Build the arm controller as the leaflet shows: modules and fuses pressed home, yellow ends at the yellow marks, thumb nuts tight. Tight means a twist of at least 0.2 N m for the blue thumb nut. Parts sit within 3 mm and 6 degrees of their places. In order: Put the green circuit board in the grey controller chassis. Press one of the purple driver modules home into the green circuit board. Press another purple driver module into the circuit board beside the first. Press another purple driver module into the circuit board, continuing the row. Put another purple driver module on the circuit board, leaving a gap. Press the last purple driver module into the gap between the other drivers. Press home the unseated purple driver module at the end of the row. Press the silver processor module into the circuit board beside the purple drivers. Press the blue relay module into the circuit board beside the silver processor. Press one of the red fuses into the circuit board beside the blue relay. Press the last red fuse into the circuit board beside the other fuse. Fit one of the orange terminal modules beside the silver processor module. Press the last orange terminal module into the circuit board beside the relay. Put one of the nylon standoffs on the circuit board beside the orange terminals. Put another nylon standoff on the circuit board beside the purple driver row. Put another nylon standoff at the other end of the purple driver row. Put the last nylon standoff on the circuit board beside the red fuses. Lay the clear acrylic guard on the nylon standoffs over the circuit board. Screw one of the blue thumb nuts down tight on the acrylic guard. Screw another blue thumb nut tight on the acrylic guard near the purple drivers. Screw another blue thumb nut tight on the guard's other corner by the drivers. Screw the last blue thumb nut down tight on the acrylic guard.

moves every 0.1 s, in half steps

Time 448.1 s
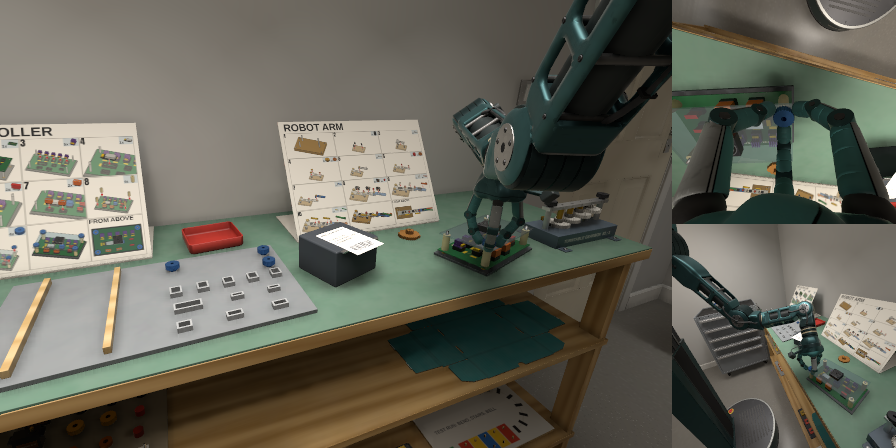C520 R578569421500600500401500484024t500479652i518510652m482510652e558512352

R500500500500460500500
R498500500500428500500
R500500498500414500500
R502500500500412500500
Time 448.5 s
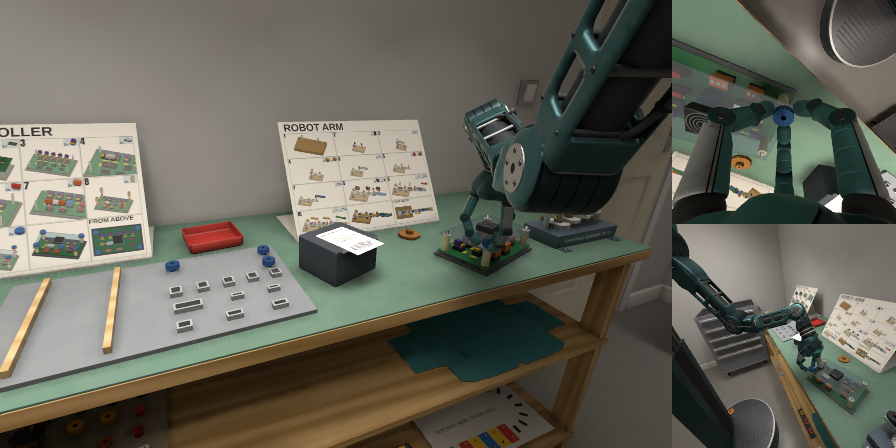C520 R578569421500600499423499437027t500478652i519511652m482511652e558516345

R502500500502412500500
R500500500502416500500i501501500
R500500502502448500500m499500500
Rt500499500
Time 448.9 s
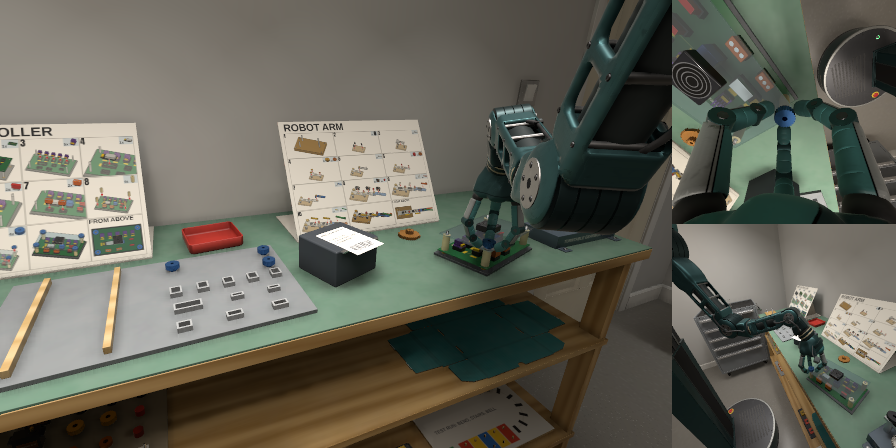C520 R578569421500600500461500408027t500478652i519511653m481511652e561519340

R500500500500498500500m499501500
hold
Rt500502500i497499500m502499500
R500500498500502500500t500504500i496498500m503498500
R500500498500504500500
